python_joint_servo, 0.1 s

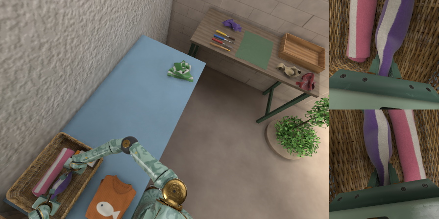R joints 88 24 -101 68 -108 47 -60, 657 -92 33, 36 37 -85, 92 -1 39, 23. L joints 92 15 -107 65 -116 55 -49, 660 66 35, 38 -19 -91, -92 1 -39, 23. Torso joints 276. Base. Camera 220 -210 1148, 8 -43 -90, -90 -42 12
right.servo_j([1.531, 0.425, -1.755, 1.194, -1.879, 0.815, -1.042])
right.gripper.move(0.023)
left.servo_j([1.614, 0.265, -1.875, 1.132, -2.030, 0.952, -0.863])
left.gripper.move(0.023)
torso.move(0.276)
base.move(0.000, 0.000, 0.000)

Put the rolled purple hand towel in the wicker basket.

right.servo_j([1.530, 0.395, -1.744, 1.122, -1.806, 0.869, -1.135])
right.gripper.move(0.021)
left.servo_j([1.608, 0.241, -1.861, 1.062, -1.960, 0.986, -0.957])
left.gripper.move(0.021)
